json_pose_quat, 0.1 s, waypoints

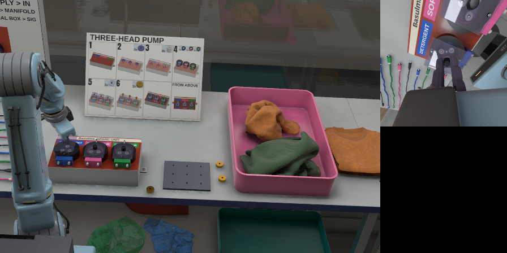R 456 19 136, 9 -15 -98, -82 -57 1, 12. Camera -809 -322 1177, 79 -3 -61, 1 -100 5
{"arm": {"position": [0.456, 0.019, 0.136], "rotation": [0.045, 0.883, -0.461, 0.077], "gripper": 0.012}}

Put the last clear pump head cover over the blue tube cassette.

{"arm": {"position": [0.456, 0.017, 0.130], "gripper": 0.000}}
